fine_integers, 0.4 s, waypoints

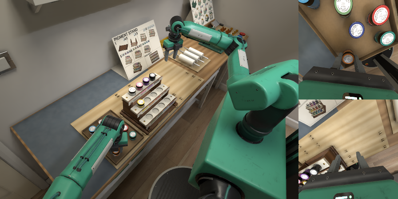R 497 -479 220, -1 0 -100, -52 -86 0, 52. L 482 125 46, 0 1 -100, -79 -61 0, 37. Camera 217 407 832, 27 -62 -74, -87 -48 8
49710,-47950,21987,-30251,8438,98,5174,48168,12465,4600,-28140,13836,76,3685

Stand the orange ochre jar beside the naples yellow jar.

49708,-47955,21985,-30267,8441,91,5174,48214,12240,5884,-28140,13835,55,2705
